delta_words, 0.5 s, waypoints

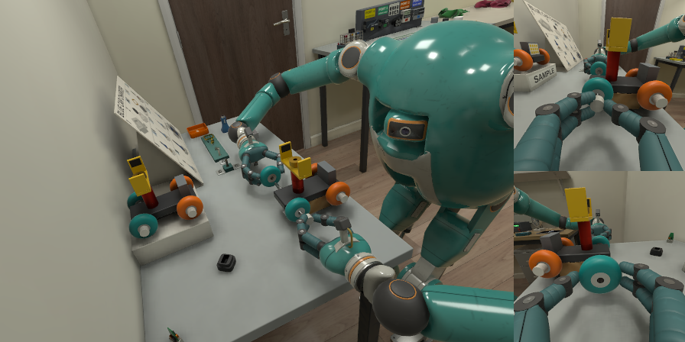R -37 431 644, 38 14 -91, -92 1 -38, 53, tips 0 -35 145, 12 34 146, -12 35 147. L 47 431 444, -38 11 92, 92 0 38, 9, tips 0 13 144, 12 -13 146, -12 -13 146. Base. Camera 489, -9 54 84, 99 16 0

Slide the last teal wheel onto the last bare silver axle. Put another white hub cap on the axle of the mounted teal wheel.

R right 5 down 3 near 9 tipaway 1 cw 1 tipleft 1 close 15t500514497i500491498m500487498 L left 3 down 5 away 7 close 9t500490495i500509497m500508497
